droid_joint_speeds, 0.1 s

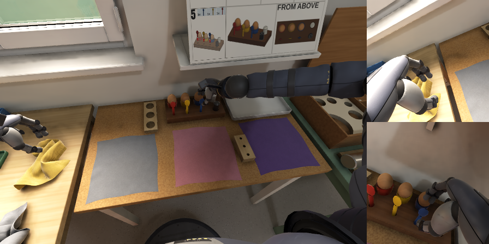R joints 95 49 -119 104 -146 38 -82, 614 -184 121, 17 26 -95, 99 -6 16, 42, tips 15 18 125, 24 75 125, 7 75 125, -10 40 66, -21 39 59. L joints 79 95 -80 133 65 -58 59, 430 350 213, 3 -17 -98, -98 -17 0, 38, tips 15 -22 123, 24 -75 125, 6 -76 125, -10 -40 66, -21 -39 59. Torso joints 665. Base. Head -10 52. Camera 124 -13 609, 61 -11 -79, -17 -98 0

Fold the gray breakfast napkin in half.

[0.05, 0.12, 0.03, 0.25, -0.15, 0.16, 0.02, 0.56, 0.000, 0.000, 0.000, 0.000, 0.000, 0.000, 0.000, 0.000, 0.000, 0.000, 0.000, 0.000, 0.000, 0.000, 0.000, 0.00, 0.00, 0.00, 0.00, 0.00, 0.00, 0.00, 0.66, 0.000, 0.000, 0.000, 0.000, 0.000, 0.000, 0.000, 0.009, 0.000, 0.000, 0.000, 0.000, 0.000, 0.000, 0.000, 0.000, 0.000, 0.000, 0.00, 0.00, 0.00]
